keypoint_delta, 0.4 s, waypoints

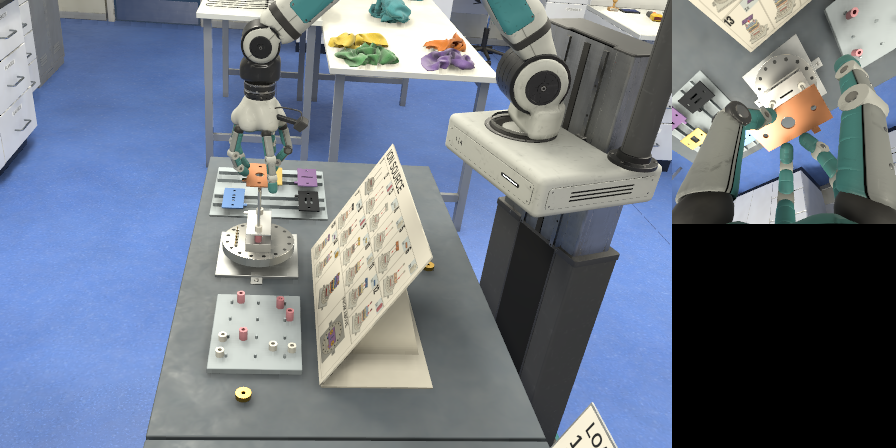R -111 584 1222, 0 100 0, -100 0 -9, 40, tips 0 -28 147, 89 -29 146, 15 24 147, -13 24 146, -88 -29 145. Base. Camera 793, 4 50 87, 100 -8 0

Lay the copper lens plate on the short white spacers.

R500508500486499498515500501t500518492i500500500m493487494r505487493l500500500 B500500500
